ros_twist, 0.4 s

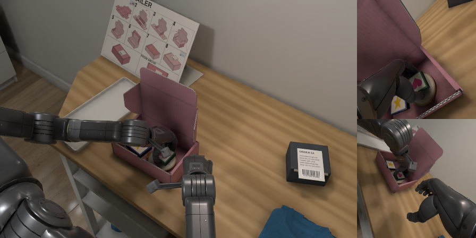R 409 -243 151, 13 11 -99, 73 66 17, 67, tips 15 6 125, 21 88 125, 4 88 125, -13 89 122, -27 89 109. L 488 -63 35, 0 1 -100, -100 -6 0, 50, tips 15 -13 124, 21 -79 126, 4 -79 125, -12 -78 122, -28 -75 109. Base. Camera -38 -626 1047, 49 46 -74, 68 -73 -1

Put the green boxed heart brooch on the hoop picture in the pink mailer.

right_twist: {linear: {x: -0.001, y: 0.000, z: 0.000}, angular: {x: 0.00, y: 0.00, z: 0.00}}
right_gripper: {position: 0.067}
right_thumb: {thumb_x: 0.000, thumb_y: 0.000, thumb_z: 0.000}
right_index: {index_x: 0.000, index_y: 0.000, index_z: 0.000}
right_middle: {middle_x: 0.000, middle_y: 0.000, middle_z: 0.000}
right_ring: {ring_x: 0.000, ring_y: 0.000, ring_z: 0.000}
right_little: {little_x: 0.000, little_y: 0.000, little_z: 0.000}
left_twist: {linear: {x: -0.002, y: -0.001, z: -0.014}, angular: {x: 0.00, y: 0.00, z: 0.00}}
left_gripper: {position: 0.036}
left_thumb: {thumb_x: 0.000, thumb_y: 0.000, thumb_z: 0.000}
left_index: {index_x: 0.000, index_y: 0.000, index_z: 0.000}
left_middle: {middle_x: 0.000, middle_y: 0.000, middle_z: 0.000}
left_ring: {ring_x: 0.000, ring_y: 0.000, ring_z: 0.000}
left_little: {little_x: 0.000, little_y: 0.000, little_z: 0.000}
cmd_vel: {linear: {x: 0.000, y: 0.000}, angular: {z: 0.000}}
